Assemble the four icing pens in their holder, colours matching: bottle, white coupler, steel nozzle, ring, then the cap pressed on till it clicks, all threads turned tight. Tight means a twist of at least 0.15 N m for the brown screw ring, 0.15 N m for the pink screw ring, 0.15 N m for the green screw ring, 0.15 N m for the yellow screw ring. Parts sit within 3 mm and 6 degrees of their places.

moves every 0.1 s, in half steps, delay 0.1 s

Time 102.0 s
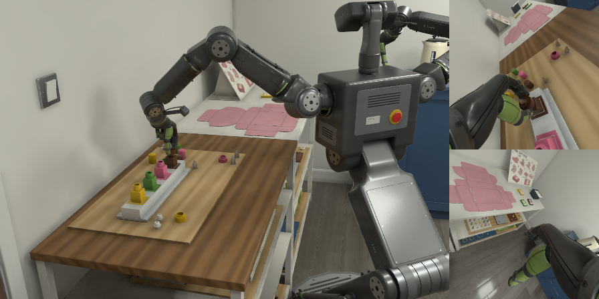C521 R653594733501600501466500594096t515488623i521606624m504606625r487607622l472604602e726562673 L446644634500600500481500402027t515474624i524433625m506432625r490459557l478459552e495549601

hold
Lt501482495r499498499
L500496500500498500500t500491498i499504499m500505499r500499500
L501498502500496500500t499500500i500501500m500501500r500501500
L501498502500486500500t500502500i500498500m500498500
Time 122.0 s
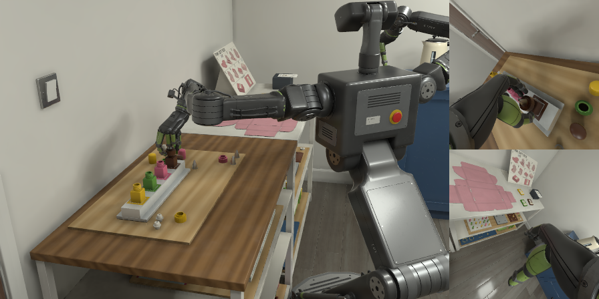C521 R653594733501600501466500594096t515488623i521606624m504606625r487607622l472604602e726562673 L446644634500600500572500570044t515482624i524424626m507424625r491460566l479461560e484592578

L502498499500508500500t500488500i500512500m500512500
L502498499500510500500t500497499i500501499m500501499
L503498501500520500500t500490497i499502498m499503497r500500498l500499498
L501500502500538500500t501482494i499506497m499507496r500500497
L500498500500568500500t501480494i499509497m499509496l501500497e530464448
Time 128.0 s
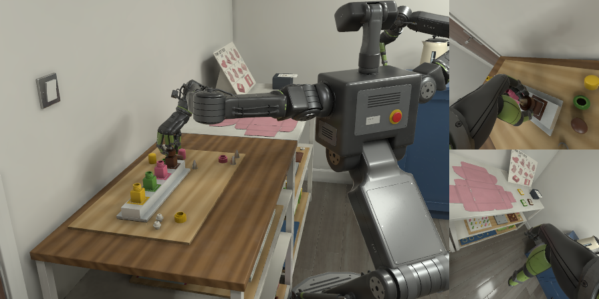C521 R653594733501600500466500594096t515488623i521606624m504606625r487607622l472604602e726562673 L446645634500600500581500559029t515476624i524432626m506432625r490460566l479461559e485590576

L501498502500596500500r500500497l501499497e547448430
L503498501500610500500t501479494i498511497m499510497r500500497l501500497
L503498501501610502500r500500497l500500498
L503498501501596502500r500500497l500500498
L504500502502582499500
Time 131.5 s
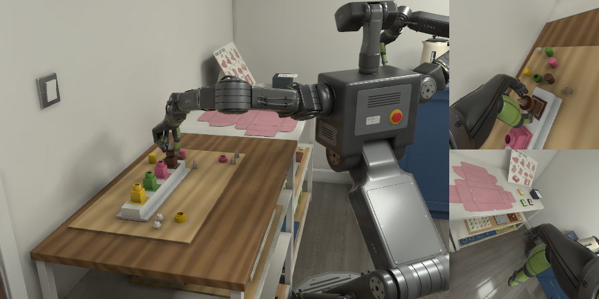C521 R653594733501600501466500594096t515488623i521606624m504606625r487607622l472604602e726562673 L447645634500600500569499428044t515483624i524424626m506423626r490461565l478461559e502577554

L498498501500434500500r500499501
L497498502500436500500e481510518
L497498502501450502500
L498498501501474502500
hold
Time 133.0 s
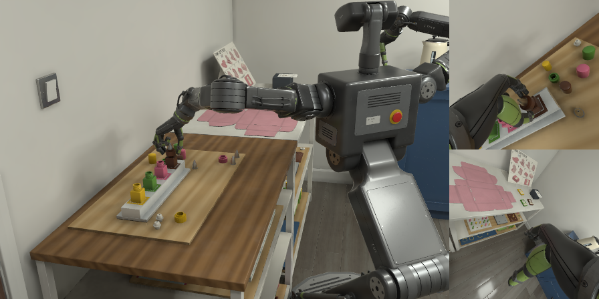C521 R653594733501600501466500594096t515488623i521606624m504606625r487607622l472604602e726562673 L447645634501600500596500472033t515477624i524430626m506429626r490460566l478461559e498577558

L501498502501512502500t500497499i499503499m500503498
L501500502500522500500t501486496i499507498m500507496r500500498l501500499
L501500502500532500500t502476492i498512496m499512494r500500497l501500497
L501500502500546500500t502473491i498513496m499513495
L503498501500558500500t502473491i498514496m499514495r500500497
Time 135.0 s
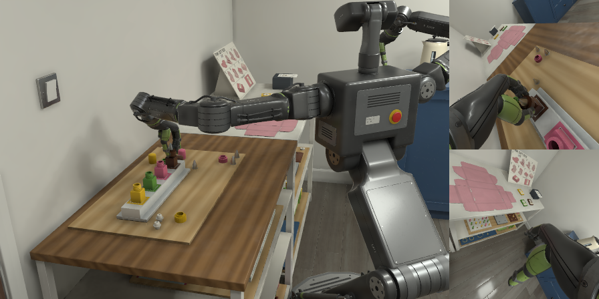C521 R653594733501600501466500594096t515488623i521606624m504606625r487607622l472604602e726563673 L447645634500600501450501414026t521474624i523433625m505434625r490458556l478458551e488594568

L504498499498514501500
L504498499500528500500t490474491
L504498499500524500500
L503498501500512500500
Lt489474490i499514496m502511495
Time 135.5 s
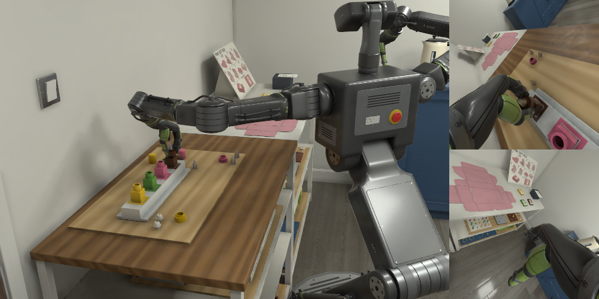C521 R653594733501600501466500594096t515488623i521606624m504606625r487607622l472604602e726563673 L447645634500600501439501421025t520474624i523434625m504434625r490457556l478458551e487594571

hold
Lt490478493i499511497m501510496
Lt495491498i499504499m500505499
L503496501498502501500t500501500i499499500m499500500
L503496501t500502500i499497500m499497500
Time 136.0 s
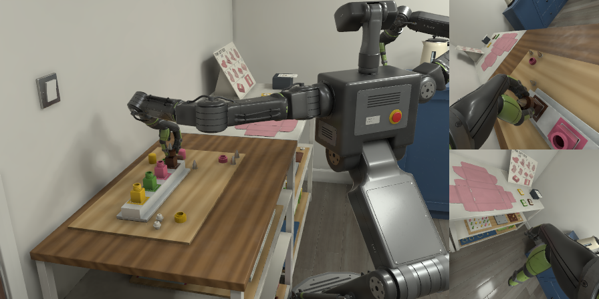C521 R653594733501600501466500594096t515488623i521606624m504606625r487607622l472604602e726563673 L447645633500600501438501421026t520475624i524434625m505434626r490457556l478458551e486594571

L503494501t500504500i500495500m500495500
L503478501t497508500i500491500m501490500r500501504l500501503
L501456502t496507500
L497442517500498500500t496504500m501495499r500502507l501502506
L492438534500494500500t497500500r500501504l500501503
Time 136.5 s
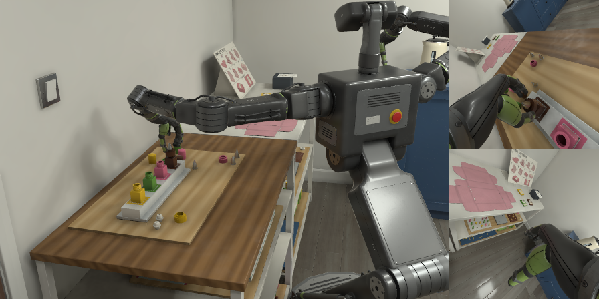C521 R653594733501600501466500594096t515488623i521606624m504606625r487607622l472604602e726562673 L447639634500600500438500422044t517483624i523424625m505423626r490458559l478459554e486594571

L488456561500486500500m501501500l500500503
L483482586500476500500r500500502l500500502
L480506603498468501500r500500502
L478524607498462501500r500500502
L477536612500458500500r500500502l501500501
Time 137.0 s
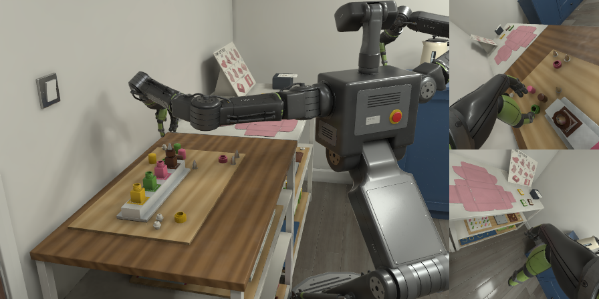C521 R653594733501600501466500594096t515488623i521606624m504606625r487607622l472604602e726562673 L442634654500600500455500411044t515483624i523424625m506424626r490459564l478460558e482596583

L476542615500454500500
L477544612501454502500l500501501
L477546609501456502500l500501501e491512569
L480544603501460502500e494510574
L481542597501466502500
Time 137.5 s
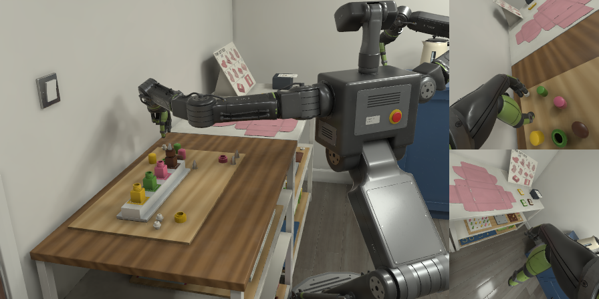C521 R653594733501600501466500594096t515488623i521606624m504606625r487607622l472604602e726562673 L436645684501600500494500400044t515483624i523424625m506424626r490459566l478461560e478600601

L485538578501474502500
L488532554501484502500
L493522529499490503500
L498512511
L499504503501498502500
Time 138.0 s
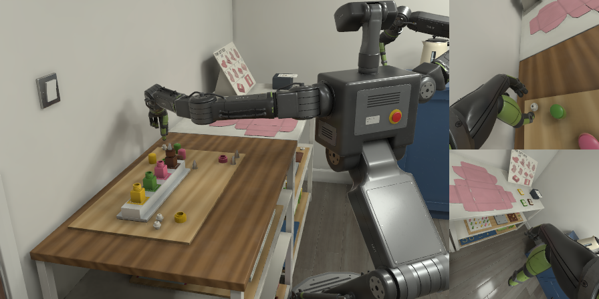C521 R653594733501600500466500594096t515488623i521606624m504606625r487607622l472604602e726562673 L432654700501600499511499401044t515483624i523424625m506424626r490459566l478461560e479603618

hold
L502498499
hold
hold
hold
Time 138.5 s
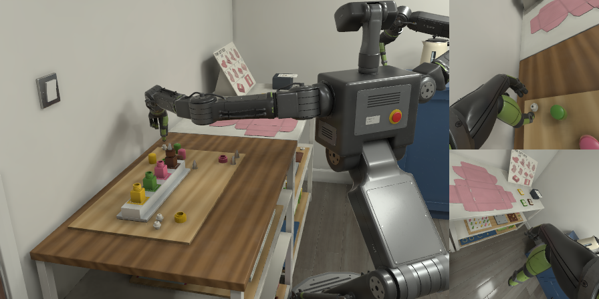C521 R653594733501600500466500594096t515488623i521606624m504606625r487607622l472604602e726562673 L432655700500600500512500401044t515483624i523424625m506424626r490459566l478461560e479604618

hold
hold
L502496496
hold
hold
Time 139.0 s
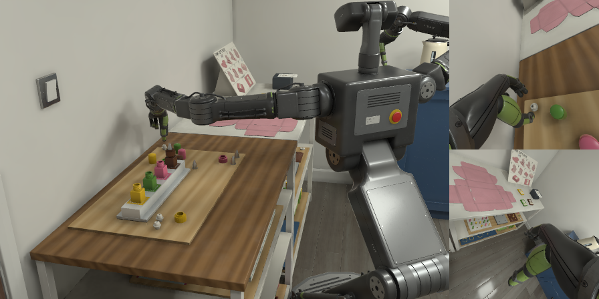C521 R653594733501600500466500594096t515488623i521606624m504606625r487607622l472604602e726562673 L432655700500600500512500401044t515483624i523424625m506424626r490459566l478461560e479604618

hold
L498512497t500495500i500505500m500505500
L497528495
L499532496t500495500m500505500
L501526497t500496500i500505500m500505500
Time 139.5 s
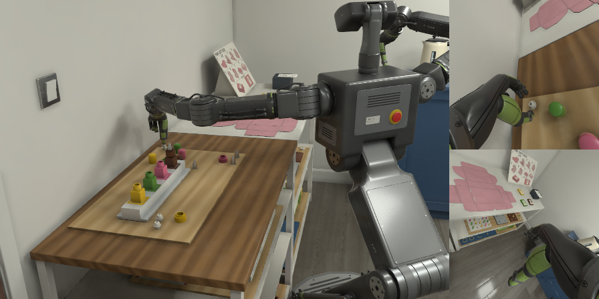C521 R653594733501600500466500594096t515488623i521606624m504606625r487607622l472604602e726562673 L431659699500600500512500401036t515479624i523428625m506428626r490459566l478461560e479605618

L502524499t500496500
L502520499i500501500
L502512499t500488497i500505499m500506498r500500498l500500498
Lt500495499i500503500m500503499r500501500l501500500
Lt500501500i500501500m500499500r500500501
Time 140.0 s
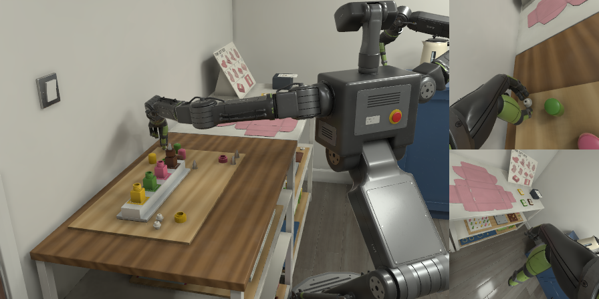C521 R653594733501600500466500594096t515488623i521606624m504606625r487607622l472604602e726562673 L431664699500600500512500401020t515470623i523433625m506435625r490460565l478461559e479607618

Ll500500501
Lt500499501i500504500m500503501
L503498501i500504500
L501500502t500496500i500504500m500505500
Lt500496500i500504500m500506500
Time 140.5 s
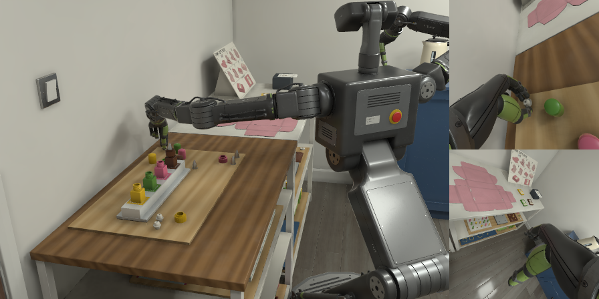C521 R653594733501600500466500594096t515488623i521606624m504606625r487607622l472604602e726562673 L431664699500600500512500401017t515470624i523437625m506437626r490460566l478461560e479607619

Lt500496500i500504500m500505500
Lt500501500i500505500m500501500
Li500505500m500499499
Lt500499500i500501500m500501499
Lt500493499i500501499m500504499r500500499
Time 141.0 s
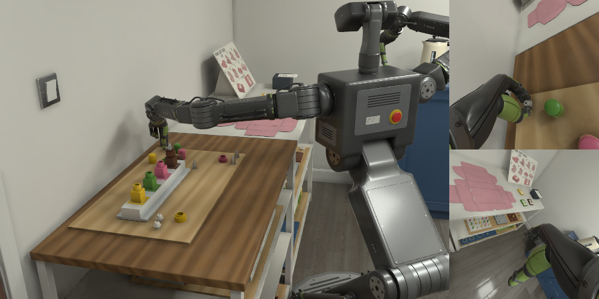C521 R653594733501600500466500594096t515488623i521606624m504606625r487607622l472604602e726562673 L431665699500600500512500401013t515470624i524442626m506440625r490460566l478461560e479608619

Lt500490498i500502499m500505499r500500497l501500497
L502496496
L503480486m500504498r500500497
L501464473i499503499m500506498r500500497l501500497
L501456448r500500497
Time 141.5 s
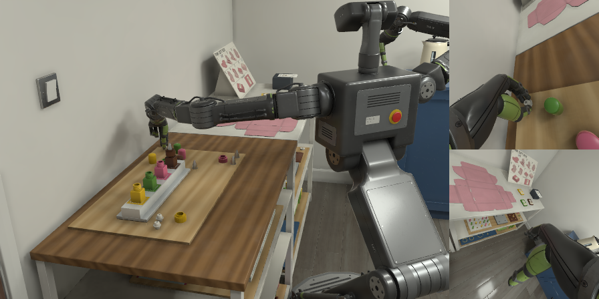C521 R653594733501600500466500594096t515488623i521606624m504606625r487607622l472604602e726562673 L431662698500600500512500401010t515467624i524442625m506441626r490460563l479461557e479607617

L503458426r500500497
L505462410t501492498i499503499m499506497l500499498
L504466403t501490498i499504499m499507497r500499498
L503470397t501489497r500499498l500499498
L504470391t501488496i499505498m500508496r500499498
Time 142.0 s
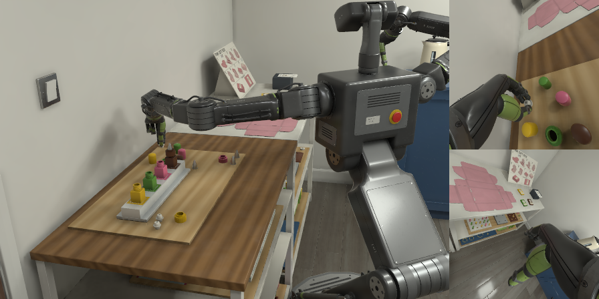C521 R653594733501600500466500594096t515488623i521606624m504606625r487607622l472604602e726562673 L432653676500600500512500401009t516466625i523443625m506442626r490459559l479460553e479601596

L506470390i499506498m500509496r499499498
L504470388l500499499e528474416
L503472387t500488497e532478423
L503472390r500499499e537484427
L503472390
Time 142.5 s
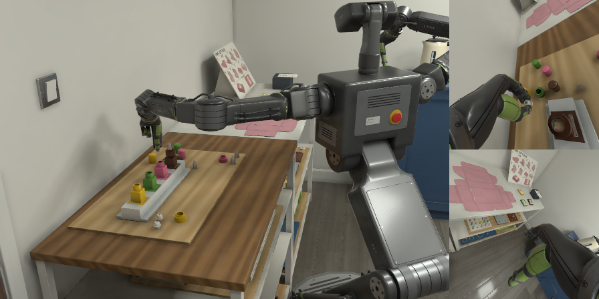C521 R653594733501600500466500594096t515488623i521606624m504606625r487607622l472604602e726563673 L433645645500600500512500401009t515466625i523443625m506442626r490458557l479459552e486594572

L504472391
L504470391
L503468390
L504470391
L504472398
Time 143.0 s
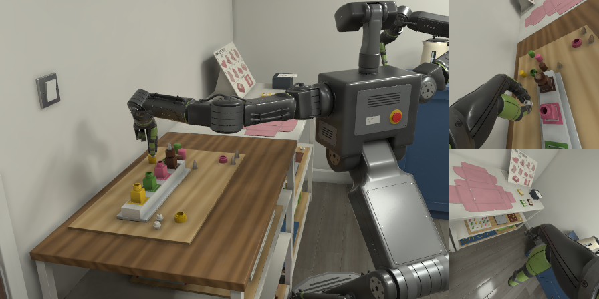C521 R653594733501600501466500594096t515488623i521606624m504606625r487607622l472604602e726562673 L434637615500600501512501401009t515466625i523443625m506442626r490458557l479459551e497590556

L503476401
L502484410
L502496431i500504498r500499499l500499499
L503506454
L502512477
